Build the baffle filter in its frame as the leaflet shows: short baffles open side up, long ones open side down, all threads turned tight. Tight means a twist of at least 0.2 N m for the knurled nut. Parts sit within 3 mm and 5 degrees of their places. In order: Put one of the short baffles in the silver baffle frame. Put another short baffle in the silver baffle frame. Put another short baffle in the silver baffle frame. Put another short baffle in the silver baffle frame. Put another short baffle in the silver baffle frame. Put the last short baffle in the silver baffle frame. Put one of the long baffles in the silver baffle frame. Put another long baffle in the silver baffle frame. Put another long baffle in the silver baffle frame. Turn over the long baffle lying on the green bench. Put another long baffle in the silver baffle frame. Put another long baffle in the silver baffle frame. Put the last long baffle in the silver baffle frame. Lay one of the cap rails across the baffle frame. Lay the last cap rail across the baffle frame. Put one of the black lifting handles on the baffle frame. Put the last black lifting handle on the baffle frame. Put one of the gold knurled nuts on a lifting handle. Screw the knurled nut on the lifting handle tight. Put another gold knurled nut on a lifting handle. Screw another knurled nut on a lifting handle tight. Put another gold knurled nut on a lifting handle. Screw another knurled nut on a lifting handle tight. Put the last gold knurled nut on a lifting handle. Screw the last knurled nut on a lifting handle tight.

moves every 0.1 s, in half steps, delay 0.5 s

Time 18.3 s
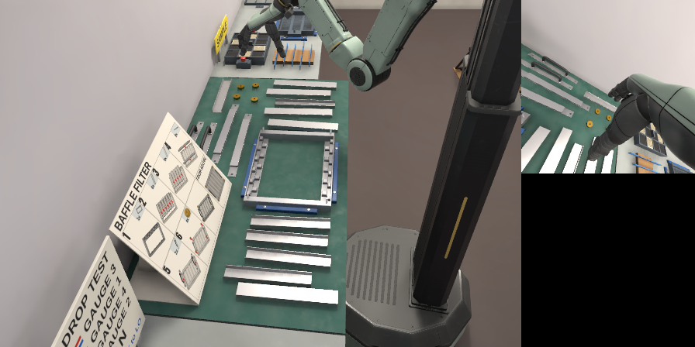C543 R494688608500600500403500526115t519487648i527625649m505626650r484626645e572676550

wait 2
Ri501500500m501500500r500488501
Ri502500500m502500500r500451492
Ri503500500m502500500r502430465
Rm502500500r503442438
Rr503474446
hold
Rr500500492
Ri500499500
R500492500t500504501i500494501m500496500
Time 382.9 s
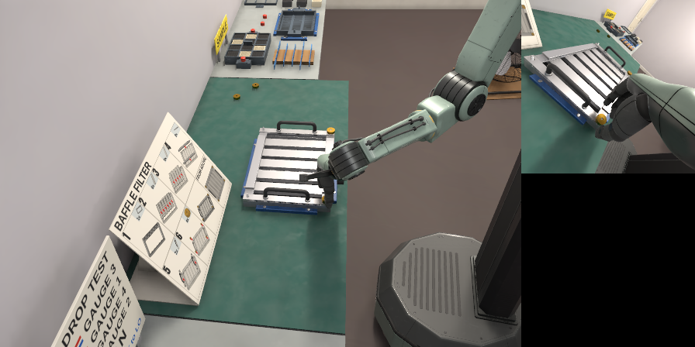C543 R536726476499600503496497600046t519515651i529602653m507559630r487548579e615661489

hold
hold
R509484519500498500500t500504502i499491502
R518472540500494500500t500508502i499487502
R531476571500490500500t500510501i500486501
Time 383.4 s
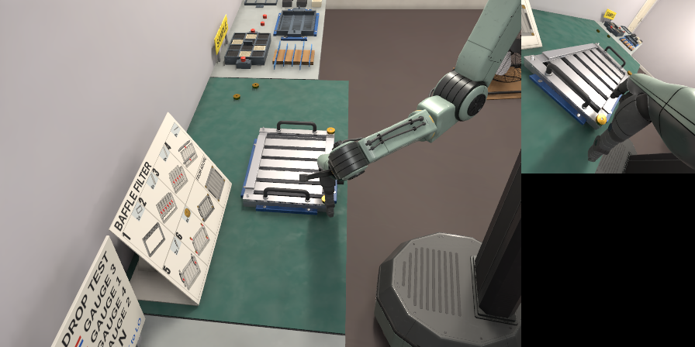C543 R536726476499600503496497600083t520487647i520625648m508552590r487548579e615661489

R542486596500486500500t500510500i500489500
R546494608500482500500t500510500i500490500
R543500612500482500500t500510500i500490496
R539502614500482500500t500509499i500489489
R536500614502482501500t500509495i502490485
R529500614502482501500t500510488i502492485
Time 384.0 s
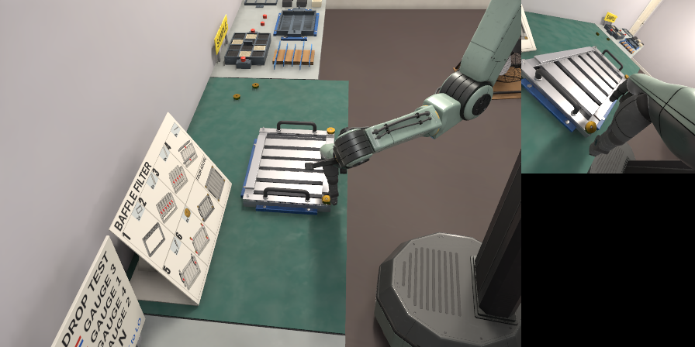C543 R540722485499600503491497600068t519495649i519612650m508553590r487548579e622665495

R525500613502480501500t502510483i502492491
R519500607503482500500t502509485i501497496
R514500601503484500500t501505491i500497499
R508500599503484502500t500504497i500498500
R504500598503484502500
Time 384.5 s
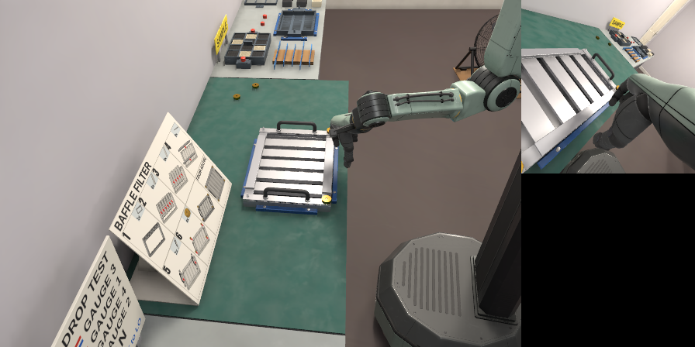C543 R551721516499600501474499597043t520511648i520593639m508553590r487548579e646670510

R500500596502484501500t501502500
R495500600502484501500t501502500
R490498603502484501500i500499500
R484498609502482501500i500501500
R479500615503482500500t500501500i500501500
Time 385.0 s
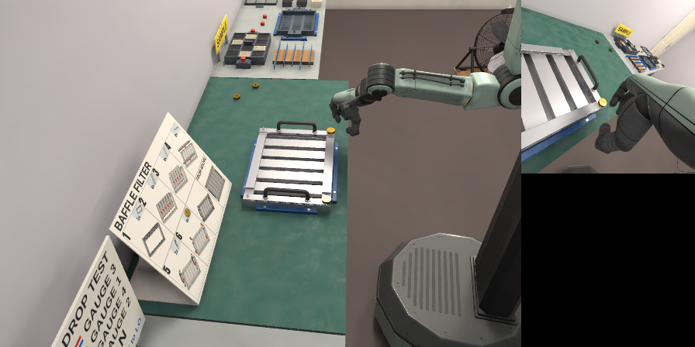C543 R556721545500600500458500591026t522524629i522586630m508553590r487548579e658669510

R474500619503482500500
R468498617502482501500
R464498617502482501500i500499500
R462498615502484501500
R462498613502484501500
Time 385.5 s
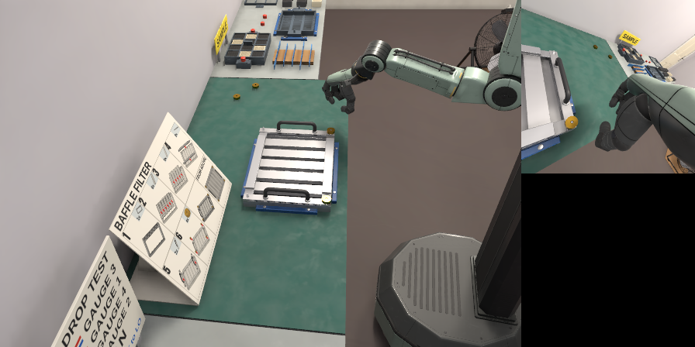C543 R554721573500600499443500582023t522527629i522585630m508553590r487548579e651670510

R460500609502484501500
R460506597502488501500
R465512581502490501500
R477518557503492502500
R487520532503496502500
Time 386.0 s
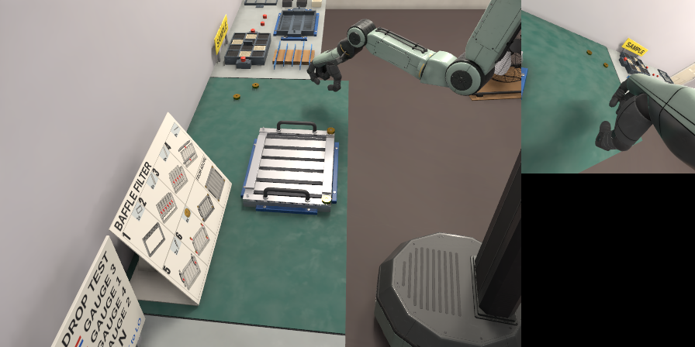C543 R545722605500600499430501571022t522527629i522585630m508553590r487548579e632667527

R494516515
hold
hold
hold
hold
